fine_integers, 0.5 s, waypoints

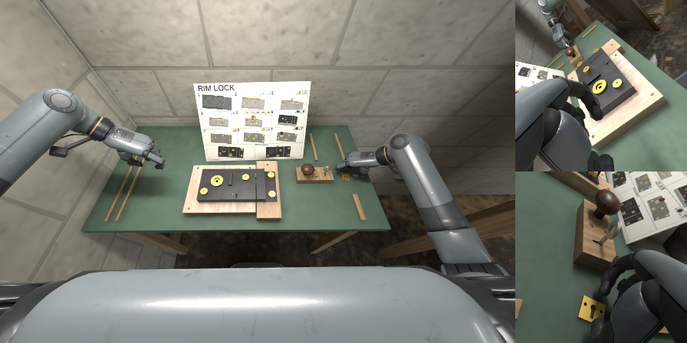R 488 -369 863, 1 1 -100, 43 90 1, 15, tips 18 24 107, 26 68 107, 6 44 74, -13 40 65. L 436 333 1010, 0 1 -100, 1 100 1, 27, tips 17 -16 108, 27 -76 109, 6 -43 75, -13 -40 66. Base. Camera 120 -1 1454, 55 -1 -84, -1 -100 0
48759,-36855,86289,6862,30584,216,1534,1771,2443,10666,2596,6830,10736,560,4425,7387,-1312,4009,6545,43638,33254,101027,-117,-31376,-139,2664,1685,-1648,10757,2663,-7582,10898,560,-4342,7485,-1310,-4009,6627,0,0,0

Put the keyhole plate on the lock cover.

48735,-36836,84420,7039,30533,324,2060,1755,2162,10731,2601,7210,10933,560,4422,7474,-1312,4010,6645,43624,33267,101019,-174,-31367,-124,2635,1699,-1689,10775,2645,-7598,10903,560,-4344,7497,-1333,-4015,6595,15,0,-9
